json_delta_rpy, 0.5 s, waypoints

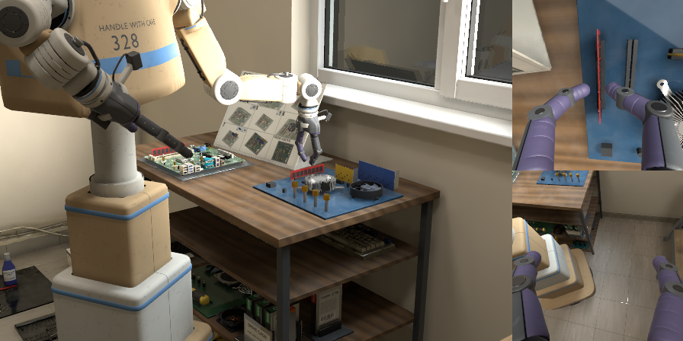R 324 -311 369, 19 74 -65, 93 -35 -12, 126, tips 0 -74 146, 0 74 147. L 252 642 64, -4 14 -99, 87 -49 -10, 17, tips 0 17 146, 0 -17 147. Base. Camera 921 -1224 651, -39 87 -30, 91 41 -1

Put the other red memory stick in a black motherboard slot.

{"right": {"position": {"x": -0.1, "y": 0.1, "z": 0.0}, "rotation": {"roll": 0.0, "pitch": -0.1, "yaw": 0.0}}, "left": {"position": {"x": -1.4, "y": 0.5, "z": -26.5}, "rotation": {"roll": -0.4, "pitch": 0.0, "yaw": -0.5}, "thumb": {"thumb_x": 0.0, "thumb_y": -0.2, "thumb_z": -0.1}, "index": {"index_x": 0.0, "index_y": -0.1, "index_z": 0.0}}}
